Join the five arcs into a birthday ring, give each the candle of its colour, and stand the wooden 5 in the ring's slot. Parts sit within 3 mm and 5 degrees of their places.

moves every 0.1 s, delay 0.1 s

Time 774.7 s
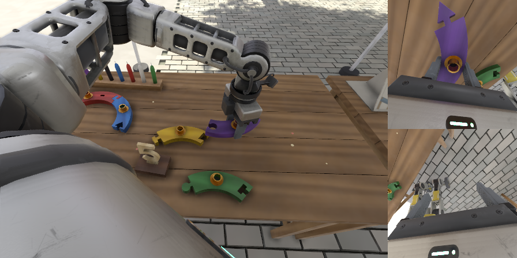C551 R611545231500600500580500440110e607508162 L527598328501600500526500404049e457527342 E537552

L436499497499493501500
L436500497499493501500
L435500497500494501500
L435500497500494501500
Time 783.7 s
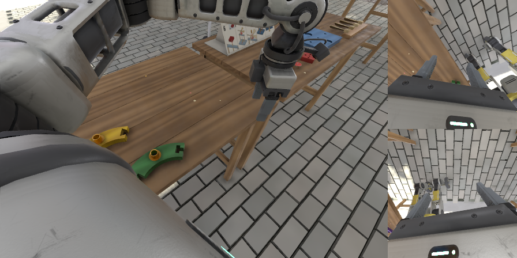C551 R611544231500600500580500440110e607508162 L543576329500600500491500400071e471519340 E537552

L499500501 B494500472
R500500501 B496500483
R500500502 L499500501500499500500 B497500494
B491500500
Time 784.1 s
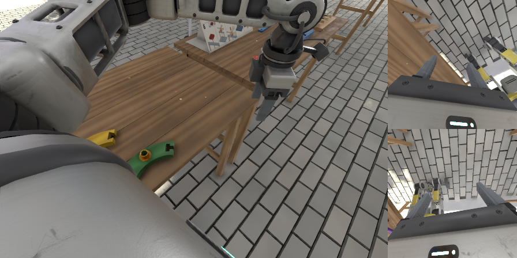C551 R611544231500600500580500440110e607508162 L542576329500600500491500400071e471519340 E537552

B479500501
B465500500
B453500500
B445500500
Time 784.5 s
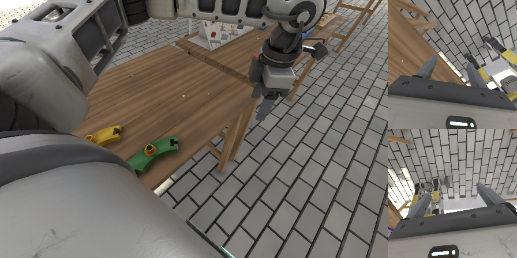C551 R611544231500600500580500440110e607507162 L542576329500600500492500400071e471518340 E537552

B439500499
B437500499
B438500500
B442500500
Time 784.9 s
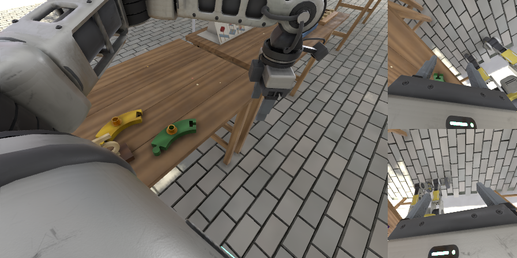C551 R611544231500600500580500440110e607507162 L542576329500600500492500400071e471519340 E537552

B449500500
B460500500
B472500500
L501501501 B485500500
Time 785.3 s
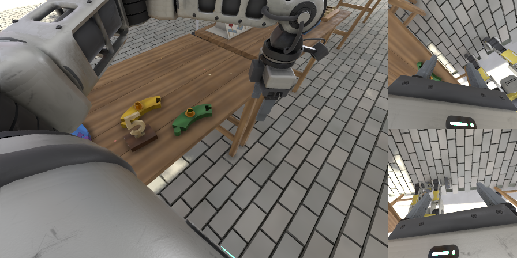C551 R611544231500600500580500439110e608508162 L542576329500600500492500400071e471519341 E537552

hold
hold
hold
hold
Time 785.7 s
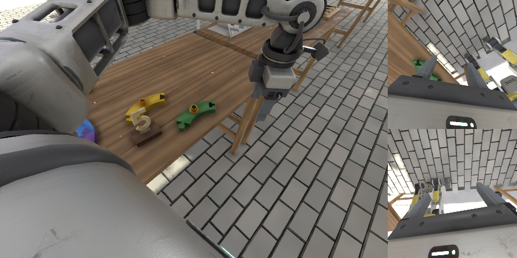C551 R611544231500600500580500440110e607507162 L542576329500600500492500400071e471518340 E537552

hold
hold
R500500500
hold
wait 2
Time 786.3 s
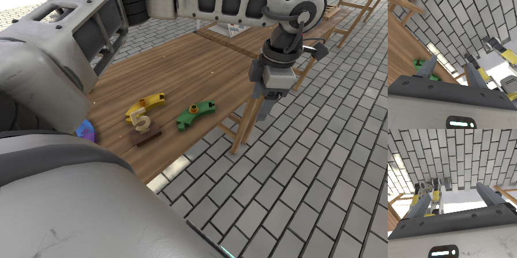C551 R611544231500600500580500440110e607507162 L542576329500600500492500400071e471518340 E537552

B501500503
B504500511
B507500522
B511500534
R500500501 L499500501 B515501545
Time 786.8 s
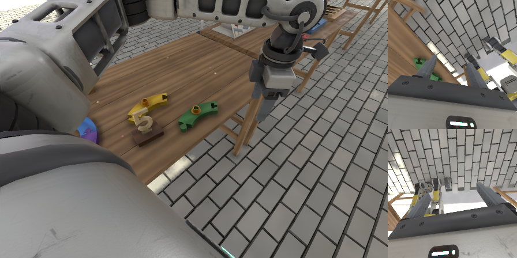C551 R611544231500600500580500440110e607507162 L542576329500600500492500400071e471519340 E537552

B519501555
R500500502 B522501563
B523501569
B525502574
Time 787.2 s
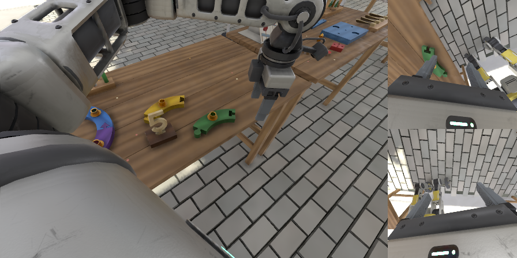C551 R611544232500600500580500440110e607507162 L542576329500600500492500400071e471518340 E537552

L499500500 B526502578
R500500501 B526502579
B526502578
B525502576
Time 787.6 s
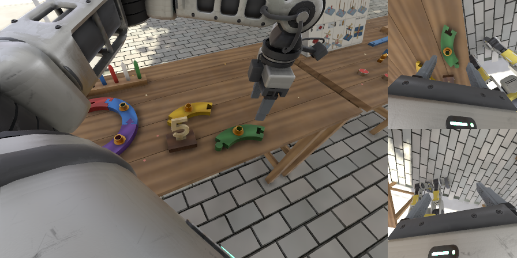C551 R611544232500600500580500440110e607507162 L542576329500600500492500400071e470518340 E537552

B524502572
B522501566
B519501558
R500500499 B516501549
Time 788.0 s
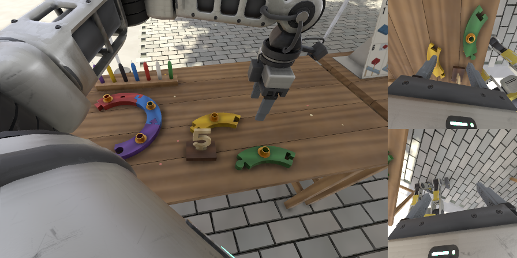C551 R611544232500600500580500440110e607507162 L542576329500600500492500400071e470518340 E537552

B513501539
B509500528
R500500499 L501500499 B505500516
R500500498
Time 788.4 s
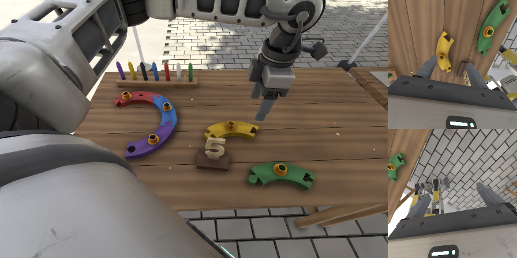C551 R611544232500600500580500440110e607507162 L542576329500600500492500400071e470518340 E537552

L501500499
hold
hold
hold
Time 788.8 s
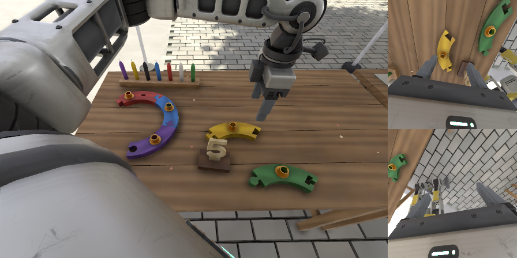C551 R611544231500600500580500440110e607507162 L542576329500600500492500400071e471519340 E537552

E496499
E486497
E475495
E475494
hold
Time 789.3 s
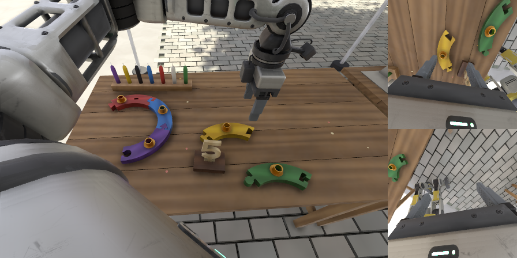C550 R611544240500600500584500446110e612508170 L535576332500600500500500400071e463519337 E533551

hold
hold
hold
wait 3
L498504502500499500500
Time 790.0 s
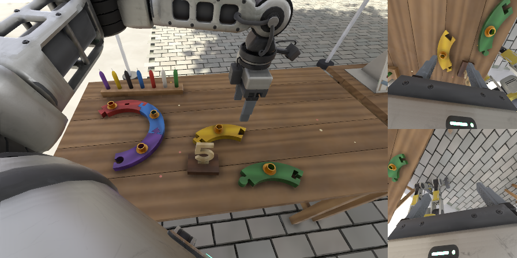C550 R610544242500600500585500448110e614508173 L532576332500600500502500400071e460519336 E531550

L495508504500498500500
L491516509500497500500
L487524513500496500500
L485531515500495500500
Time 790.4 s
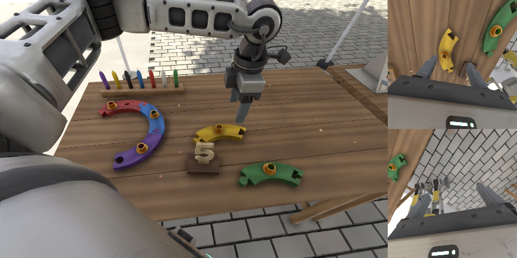C550 R610544242500600500585500448110e614508173 L529581335500600500506500400071e458521336 E531550

L485534514500495500500
L489531510500496500500
L494527506
L499519502
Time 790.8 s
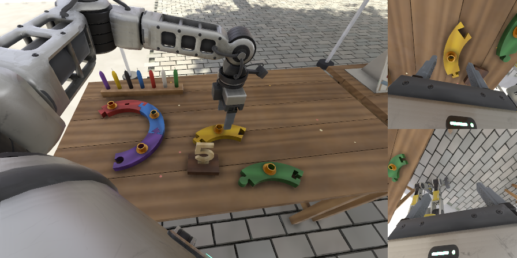C550 R610544242500600500585500448110e614508173 L524595340500600500512500401071e453527337 E531550

L500512500
hold
L500502500
hold
